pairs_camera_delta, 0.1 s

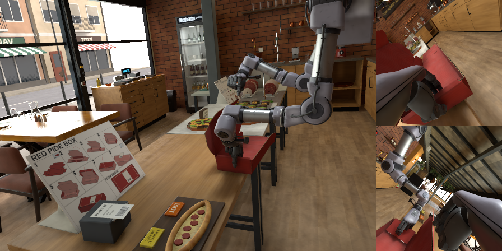R 246 -158 1355, -20 93 -30, -43 -36 -83, 0, tips 21 44 80, 20 47 125, 5 43 74, -11 40 66, -27 37 59. L 212 162 1181, 6 95 31, -43 31 -85, 25, tips 13 -27 124, 22 -66 125, 5 -68 125, -12 -43 56, -28 -40 51. Base. Camera 1339, -11 -96 -27

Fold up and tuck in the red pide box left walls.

R: position x=+14 y=+5 z=-5 rotation rx=-0.2 ry=-1.6 rz=-1.0 thumb thumb_x=+0 thumb_y=+0 thumb_z=+0 index index_x=+0 index_y=+0 index_z=+0 middle middle_x=+0 middle_y=+0 middle_z=+0 ring ring_x=+0 ring_y=+0 ring_z=+0 little little_x=+0 little_y=+0 little_z=+0 | L: position x=+3 y=+0 z=+4 rotation rx=-0.3 ry=-1.7 rz=-0.5 grip=-15 thumb thumb_x=+6 thumb_y=-34 thumb_z=-14 index index_x=-1 index_y=+17 index_z=-6 middle middle_x=+0 middle_y=+18 middle_z=-8 ring ring_x=+0 ring_y=+0 ring_z=+0 little little_x=+0 little_y=+0 little_z=+0 | base forward=+0 left=+0 turn_left=+0.0
